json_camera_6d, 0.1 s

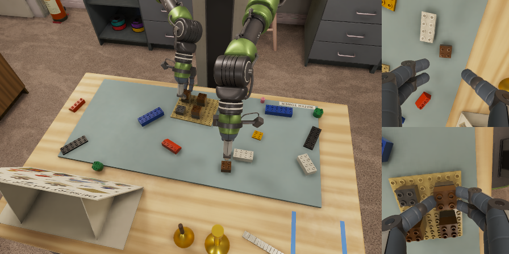R -19 -133 1050, 6 56 82, 32 -79 52, 25, tips 0 -21 144, 12 21 146, -12 21 146. L 106 56 797, 6 60 80, -13 80 -59, 46, tips 0 33 145, 12 -31 146, -12 -31 146. Base. Camera 816, -6 -60 -80
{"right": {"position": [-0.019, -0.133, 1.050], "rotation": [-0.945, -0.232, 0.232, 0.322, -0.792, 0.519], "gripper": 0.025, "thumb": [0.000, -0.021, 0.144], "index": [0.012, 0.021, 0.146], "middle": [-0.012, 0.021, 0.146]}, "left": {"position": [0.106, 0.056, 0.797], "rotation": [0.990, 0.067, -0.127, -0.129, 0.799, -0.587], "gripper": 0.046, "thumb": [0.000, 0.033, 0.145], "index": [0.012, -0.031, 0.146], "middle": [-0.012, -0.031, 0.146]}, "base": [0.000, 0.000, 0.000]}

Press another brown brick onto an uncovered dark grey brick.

{"right": {"position": [-0.019, -0.129, 1.057], "rotation": [-0.945, -0.233, 0.231, 0.322, -0.791, 0.519], "gripper": 0.010, "thumb": [0.000, 0.008, 0.131], "index": [0.012, -0.007, 0.134], "middle": [-0.012, -0.008, 0.134]}, "left": {"position": [0.106, 0.056, 0.797], "rotation": [0.990, 0.067, -0.127, -0.129, 0.799, -0.587], "gripper": 0.046, "thumb": [0.000, 0.032, 0.145], "index": [0.012, -0.031, 0.146], "middle": [-0.012, -0.030, 0.146]}, "base": [0.000, 0.000, 0.000]}
